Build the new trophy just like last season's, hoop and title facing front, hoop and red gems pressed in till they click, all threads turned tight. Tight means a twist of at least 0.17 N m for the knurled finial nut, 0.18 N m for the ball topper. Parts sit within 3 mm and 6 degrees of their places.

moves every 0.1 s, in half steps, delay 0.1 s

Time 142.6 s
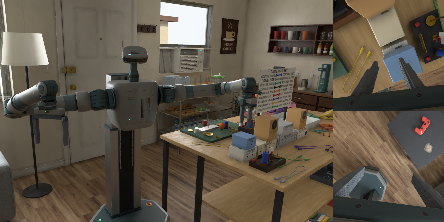C514 R367620562500600500401500512128e304588606 L632626686501600499543499410056e599581762

L456524675500474502500e396516638
L462526674502474502500e384502627
L468526675502476502500e377476619
L476524675502476502500e375470609
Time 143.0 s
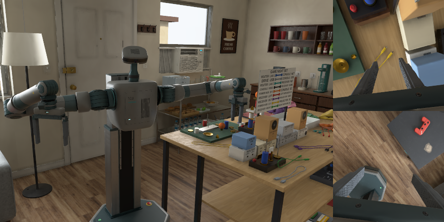C514 R367620562500600500401500512128e304589606 L626629711501600499554499416056e583583785

L482522676502474500500
L492520676500474500500
L498522677500474500500e392498567
Re500506498 L508524677500474500500e407500552
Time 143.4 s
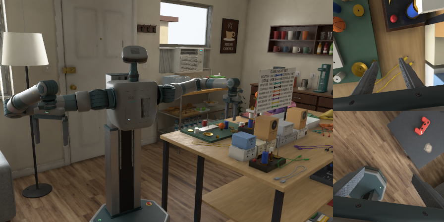C514 R367620562500600500401500512128e304588606 L622633738500600499565500424056e563579801

L514524677502476500500e424506539
L523524676502476500500e441506529
L529522676502476500500e457506520
L533524674502474498500e469504514
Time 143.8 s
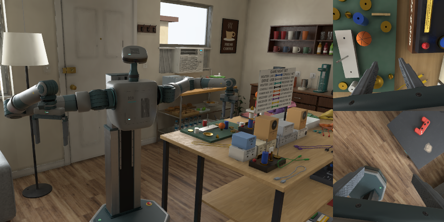C514 R367620562500600499401500512128e304589606 L624638770499600499576500435056e550580809

L536524673502474498500e489506506
L536524673502474498500
L538524673502476498500
L538530671502476498500
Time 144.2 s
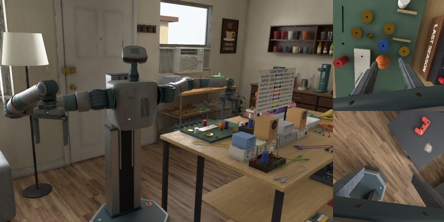C514 R367620562500600499401500512128e304588606 L629642798499600498584500446056e546581810

L537538667502474498500e549516480
L531558643504478499500
L525580605504484499500
L518586563
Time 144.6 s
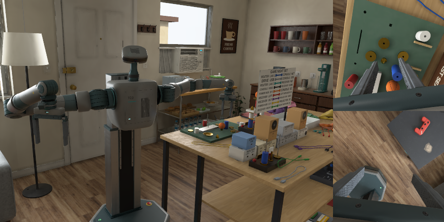C514 R367620562500600500401500512128e304588606 L635648824499600498591500458056e553583807

L510574531
L504550511
hold
L500510500
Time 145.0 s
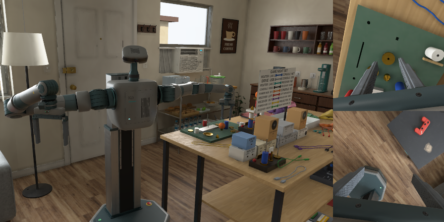C514 R367620562500600499401500512128e304588606 L637660832500600499592500462056e557588805

hold
hold
hold
hold
hold
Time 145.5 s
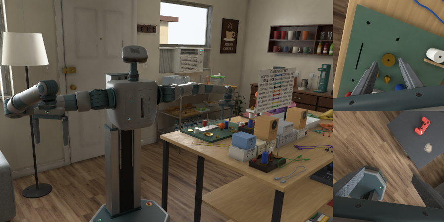C514 R367620562500600499401500512128e304588606 L637662833500600500592500462056e557589805

L500498498
L501498496
hold
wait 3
L498508500
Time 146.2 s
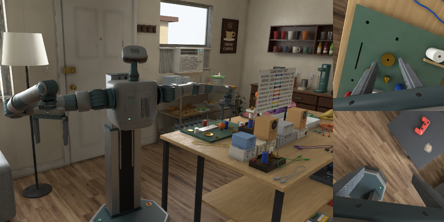C514 R367620562500600499401500512128e304588606 L637662832500600500592500462056e557589805

L496520499
L496536499
L498548500
L500542500e501526496
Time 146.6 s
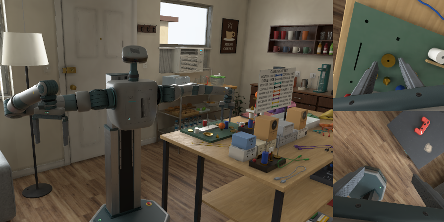C514 R367620562500600499401500512128e304588606 L637666832500600500592500462056e557590805

L500532500e503524496
hold
L498506500
hold
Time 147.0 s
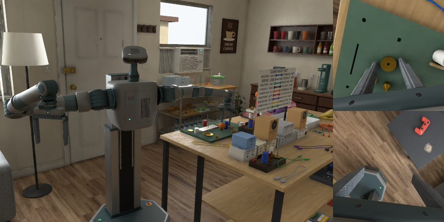C514 R367620562500600499401500512128e304589606 L637671832500600500592500462056e557594804

L498500500500500500477
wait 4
L500498500500500500490
hold
hold
L500484498
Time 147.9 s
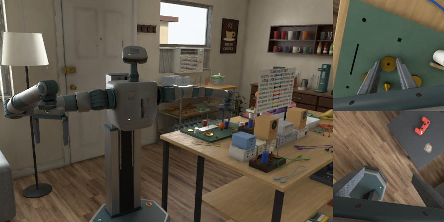C514 R367620562500600499401500512128e304589606 L637671832500600500592500462040e557594804

L498466498
L498434498
L496402491
L494374470e481438514
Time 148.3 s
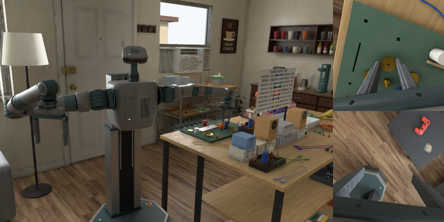C514 R367620562500600499401500512128e304589606 L637665832500600500592500462040e557592805

L489362443e470440516
L485376403
L480402369
L475434344
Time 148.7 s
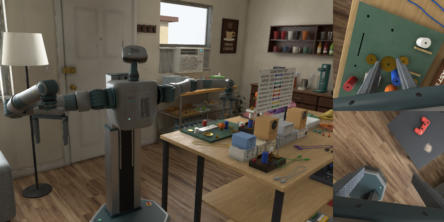C514 R367620562500600499401500512128e304588606 L635645822500600500592500462040e553582807

L474460329498502502500e480486508
L472474322498502502500e493496503
L472482319e509500496
L472484319e518502492
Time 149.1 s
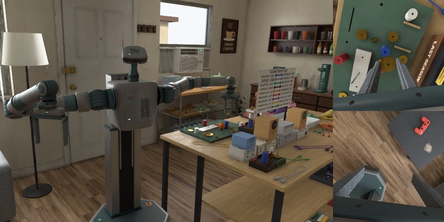C514 R367621562500600499401500512128e304589606 L632638799500600501592500461040e548578809

L470486318498502502500e536502483
L471486316e543502478
L473484317e558498469
Re500500500 L475486317e572500460
